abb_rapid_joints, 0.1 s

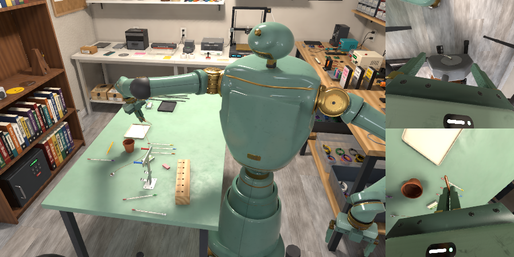R joints 103 36 104 96 42 90 -41, 103 -625 149, -20 24 -95, -91 33 27, 5. L joints 25 74 -44 115 90 -88 63, 350 392 24, 0 0 -100, 0 100 0, 110. Torso joints 337. Base. Camera 1085 166 854, -76 -38 -53, -44 90 -1
T_ROB_R: MoveAbsJ [103.2,35.7,104.2,95.9,41.7,90.0,-40.7], vmax, fine, tool0;
T_ROB_R: g_MoveTo 4.6;
T_ROB_L: MoveAbsJ [24.8,74.0,-44.5,115.0,90.4,-88.3,63.1], vmax, fine, tool0;
T_ROB_L: g_MoveTo 110.0;
Set_torso [337.4];
Set_base [0.0,0.0,0.0];

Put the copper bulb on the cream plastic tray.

T_ROB_R: MoveAbsJ [101.8,45.7,107.6,87.8,44.8,86.4,-47.2], vmax, fine, tool0;
T_ROB_R: g_MoveTo 0.0;
T_ROB_L: MoveAbsJ [24.7,73.8,-44.6,114.7,90.1,-88.3,63.0], vmax, fine, tool0;
Set_torso [339.3];
Set_base [0.1,0.1,0.0];
